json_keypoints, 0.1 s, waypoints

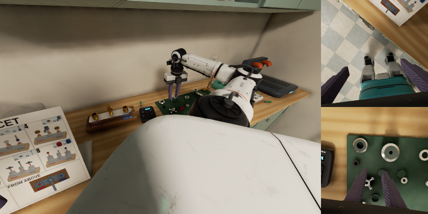R 208 -673 95, 5 -7 -100, -79 -61 0, 36. L 304 29 325, 0 0 -100, 0 -100 0, 128. Base. Head -71 39. Camera 97 -81 495, 25 -73 -63, -95 -32 0
{"right": {"points": [201.1, -664.3, 214.6, 229.6, -656.2, 95.1, 185.4, -690.0, 95.2]}, "left": {"points": [303.5, 28.9, 444.7, 303.7, -45.3, 324.8, 303.5, 102.7, 324.6]}, "base": [0.0, 0.0, 0.000], "head": [-1.246, 0.688]}

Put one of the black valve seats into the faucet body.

{"right": {"points": [252.7, -646.2, 180.5, 276.0, -630.6, 60.6, 231.8, -664.5, 60.5]}, "left": {"points": [304.2, 28.5, 444.3, 304.4, -45.7, 324.5, 304.1, 102.3, 324.2]}, "head": [-1.237, 0.687]}
